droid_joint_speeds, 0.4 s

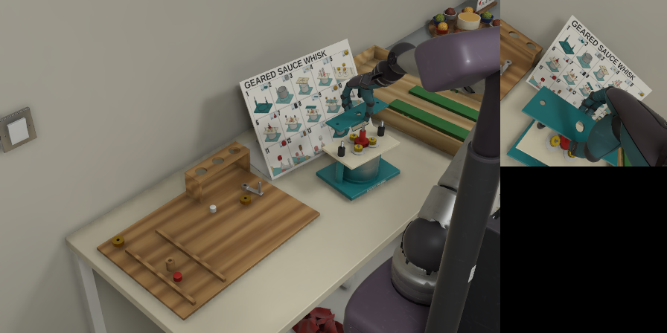R joints 85 50 64 84 -33 38 -19, 523 -362 239, 1 0 -100, 100 -9 1, 49, tips 15 13 124, 24 77 125, 6 77 125, -10 42 56, -22 42 51. Torso joints 719. Base. Camera -365 906 1248, 57 -55 -62, -70 -71 -1

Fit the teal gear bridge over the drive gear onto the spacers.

[0.00, 0.17, -0.11, -0.08, -0.05, -0.07, -0.09, 0.64, 0.000, 0.000, 0.000, 0.000, 0.000, 0.000, 0.000, 0.000, 0.000, 0.000, 0.000, 0.000, 0.000, 0.000, 0.000, 0.000, 0.000, 0.000, 0.000]
